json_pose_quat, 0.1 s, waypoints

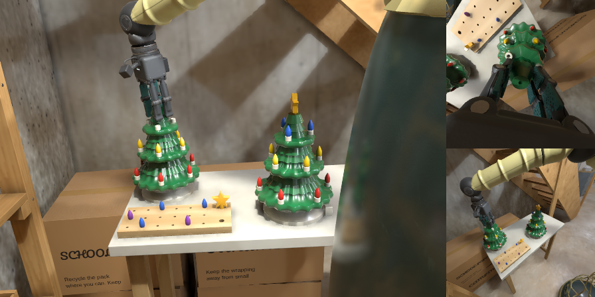R 948 33 242, 2 -11 -99, 98 18 1, 39. Base. Camera -21 276 504, 85 -37 -36, -42 -91 -6
{"arm": {"position": [0.948, 0.033, 0.242], "rotation": [0.043, 0.638, 0.768, -0.033], "gripper": 0.039}, "base": [0.000, 0.000, 0.000]}

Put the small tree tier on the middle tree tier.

{"arm": {"position": [0.948, 0.033, 0.241], "rotation": [0.044, 0.638, 0.768, -0.033], "gripper": 0.029}}
